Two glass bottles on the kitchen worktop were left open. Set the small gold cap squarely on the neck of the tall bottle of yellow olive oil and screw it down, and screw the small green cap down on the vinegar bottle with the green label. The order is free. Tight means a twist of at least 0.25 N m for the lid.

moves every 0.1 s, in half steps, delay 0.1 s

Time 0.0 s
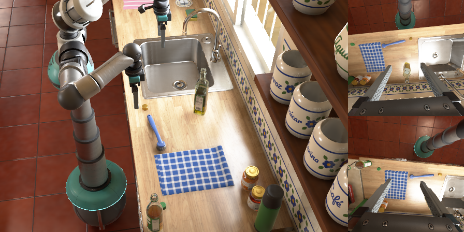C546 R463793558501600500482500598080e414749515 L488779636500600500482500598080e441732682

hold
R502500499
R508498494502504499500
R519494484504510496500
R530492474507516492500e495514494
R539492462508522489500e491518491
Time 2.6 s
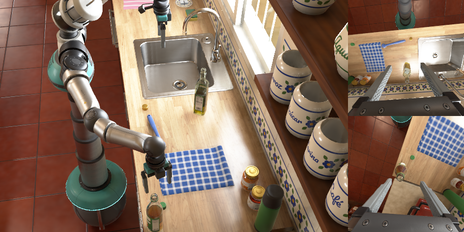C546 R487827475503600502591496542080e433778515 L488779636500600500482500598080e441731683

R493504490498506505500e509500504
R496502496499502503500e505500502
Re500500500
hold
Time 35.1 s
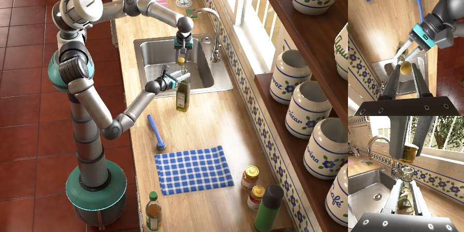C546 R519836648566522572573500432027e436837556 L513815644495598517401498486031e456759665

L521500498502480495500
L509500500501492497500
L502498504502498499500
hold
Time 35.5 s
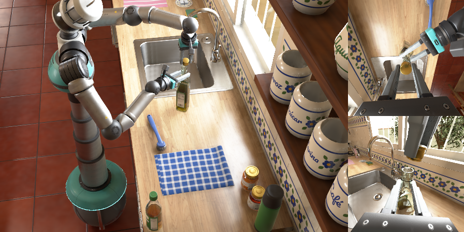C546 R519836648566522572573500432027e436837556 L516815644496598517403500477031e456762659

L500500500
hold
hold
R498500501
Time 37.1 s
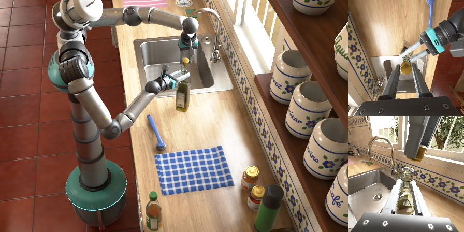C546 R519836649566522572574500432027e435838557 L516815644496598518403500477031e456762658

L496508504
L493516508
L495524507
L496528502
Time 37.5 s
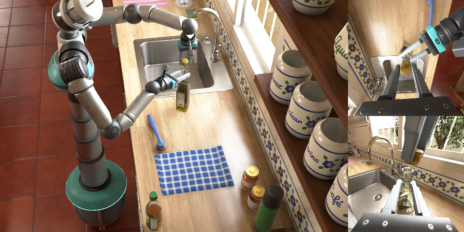C546 R519836649566522572574500432027e435838557 L515818645496598518403500477031e456762662

L497528499
L498522501
L498512505
L497504508
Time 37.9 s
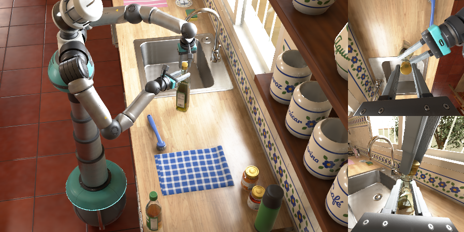C546 R519836649566522572574500432027e435838557 L515823645496598518403500477031e457763665

R499498498 L498502510
L498502510
L498502505496500500500
L499502503492500497500
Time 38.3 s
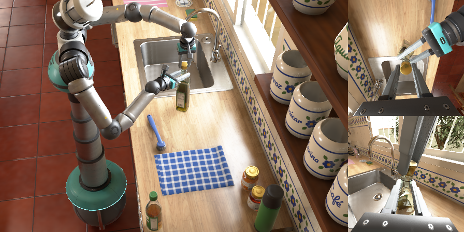C546 R519836649566522572574500432027e435838557 L515823647496598517403500477031e457763667

L500506500487500496500
L501508497482500496500
L500508496480500496500
L500508496485500496500
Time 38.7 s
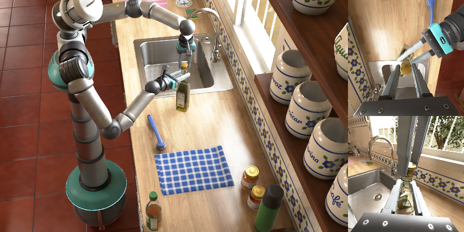C546 R519836648566522572574500432027e435838557 L515825647499600504403500477031e456762677

L500506496490500498500
hold
L499500498
hold
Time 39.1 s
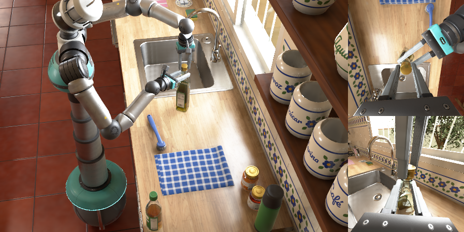C546 R519836648566522572573500432027e435838557 L515826646500600500403500477031e456763679

R498498501 L499498498500504500500
L499500498500528500500
L499504498500554500500
L500506500500576500500
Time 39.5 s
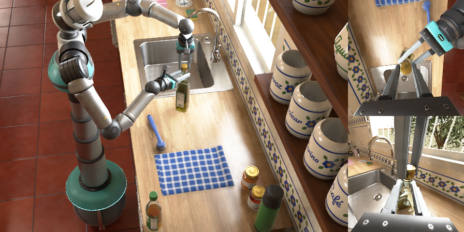C546 R519836648566522572573500432027e435838557 L515826646500600501400500491031e456763679

L500508500499590498500
L502508499499598498500
L502508499499598498500
L504506498499598498500
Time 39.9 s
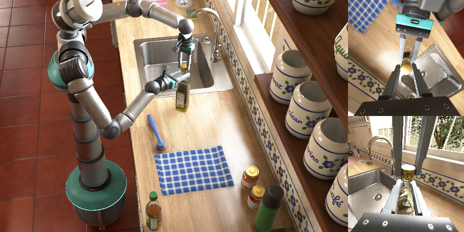C546 R519836648566522571573500432027e435838557 L514826646499600500415499553031e457765680

L504506498499600498500
L504504498498598496500
L503504496498598496500
L503504496498600496500
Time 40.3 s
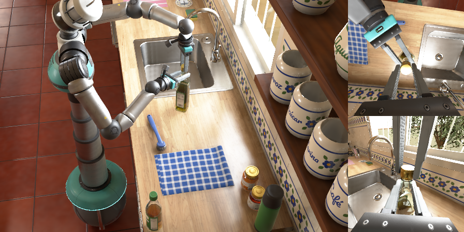C546 R519836648566522571573500432027e435838557 L514826647499600501471499596031e457767680

L504506496497600499500
L504504496497600499500
L503504496497598499500
L502506495496598497500
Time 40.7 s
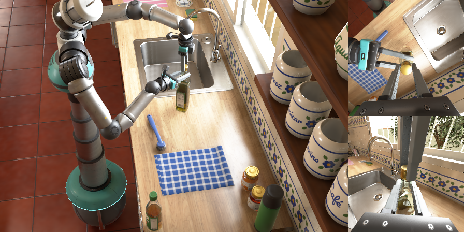C546 R519836648566522571573501432027e435838557 L515827647499600501549500587031e457769681

L502504495496598497500
L502504495497598499500
L502504495497600499500
L502506495499600498500
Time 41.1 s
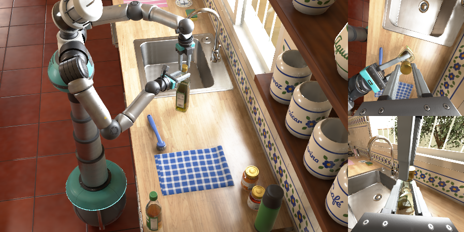C546 R519836648566522571573501432027e435838557 L515827647499600500591500542031e457770681

L502506495499600498500
L502504495497598499500
L502504495497600499500
L502504495498598496500
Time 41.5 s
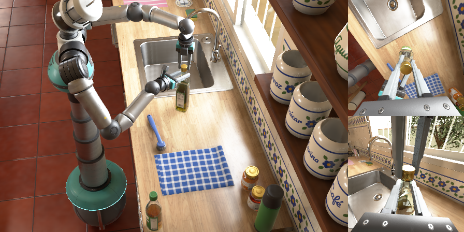C546 R519836648566522571573500432027e435838557 L515827647499600500593501463031e457772680

L499506494498598496500
L500506496497596499500
L502506495497592499500
L502506495497580499500
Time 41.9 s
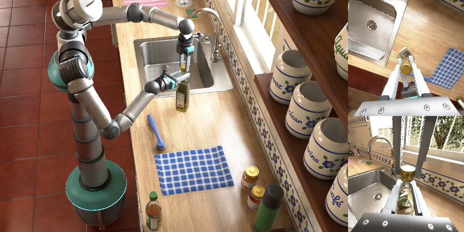C546 R519836648566522571573500432027e435838557 L515827647499600501549501413031e457773680

R499498503502500499500 L500506496497564499500
R499498503 L500506496497546499500
L500506496497528499500
hold
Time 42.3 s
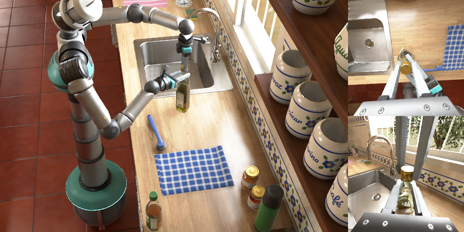C546 R519836648568522570572499431026e434839558 L515827647499600501519501402031e457773680

hold
L498506496497504499519
hold
L500502500
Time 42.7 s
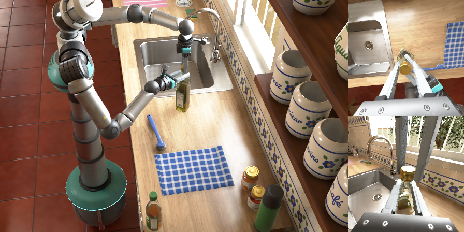C546 R519836649567522571573500432026e434839558 L515828646499600501516501401042e457773680

hold
L500496500
L500484500
L498468501
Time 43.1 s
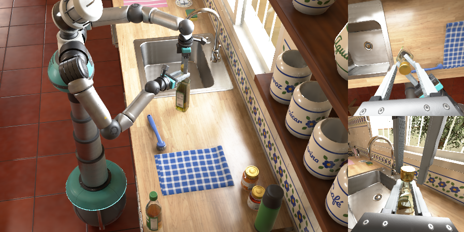C546 R519836649566522571573500432026e435838557 L515827646500600500515500401050e457773681

R504490498 L494444501
R512482496 L484428504
R529474495 L467428505
R543474492 L453440510e486466543
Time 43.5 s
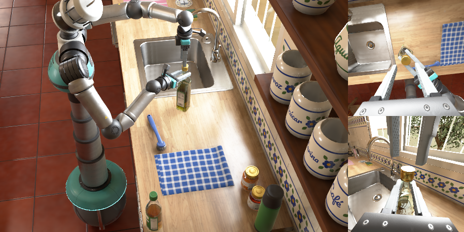C546 R522833648566522571573500432026e437836557 L511813647500600500515500401050e456767683

R555484490 L460458509
R561494488 L471474505
R558506487 L487488500
R547510487 L496496500
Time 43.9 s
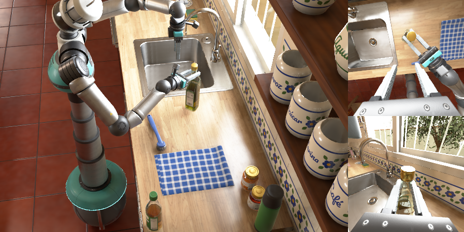C546 R533832646567521572573500432026e444832557 L505807648500600500515500401050e454763689

R531514491498500501500
R518510496
R508508498
R500506500
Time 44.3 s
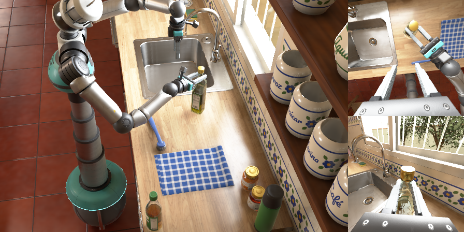C546 R539835644567522571573500432026e449827557 L505807648500600500515500401050e454763689

R497504499
R497502499
hold
hold
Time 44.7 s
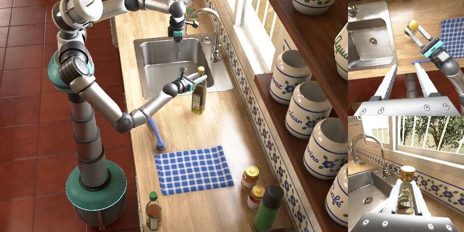C546 R539835644567522571573500432026e449827557 L505807648500600500515500401050e454763689

R500504500500500500524
hold
hold
hold
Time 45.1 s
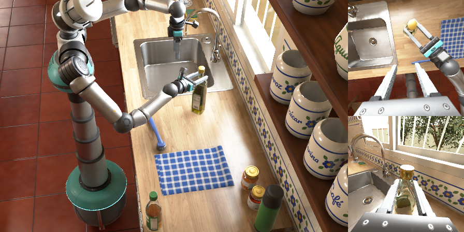C546 R539835644567522571573500432041e449827557 L505807648500600500515500401050e454763689

hold
hold
R495498494
R486496485
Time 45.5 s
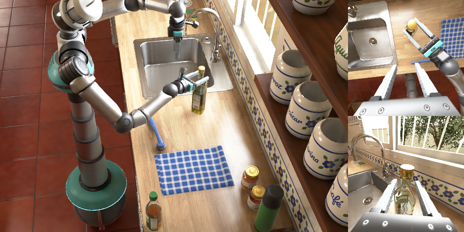C546 R539836644567522571573500432050e449827557 L505807648500600500515500401050e454763689

R474492470
R460486455
R453484445
R451484446e462486436
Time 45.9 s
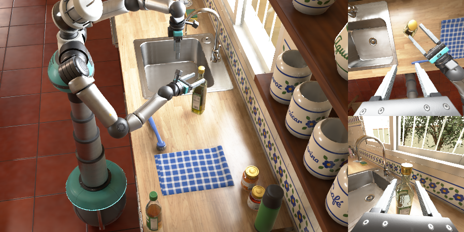C546 R531833635567522571573500432050e442828547 L505807648500600500515500401050e454763689

R460486455e469484446
R471490470 L500500500
R483496484
R495498494
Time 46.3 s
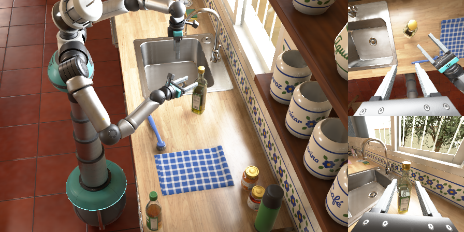C546 R525831629567522571573499432050e437826540 L505807648500600500515500401050e454763689

hold
hold
R500500500
hold
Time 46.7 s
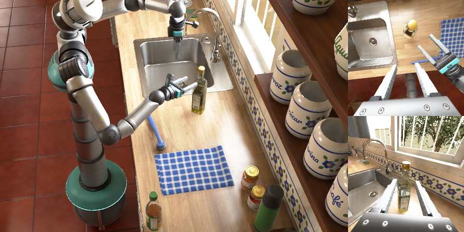C546 R524831628567522571573499432050e436826539 L505807648500600500515500401050e454763689

hold
hold
hold
hold
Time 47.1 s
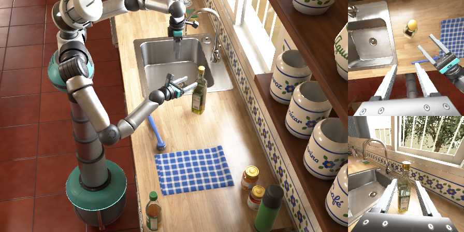C546 R524831628567522571573499432050e436825539 L505807648500600500515500401050e454763689

hold
hold
hold
hold
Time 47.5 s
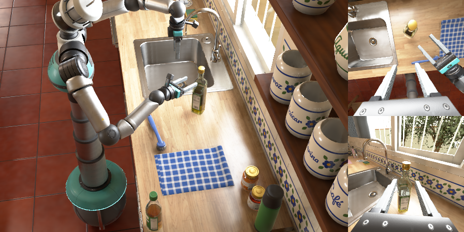C546 R524831628567522571573499432050e436826539 L505806648500600500515500401050e454763689

done
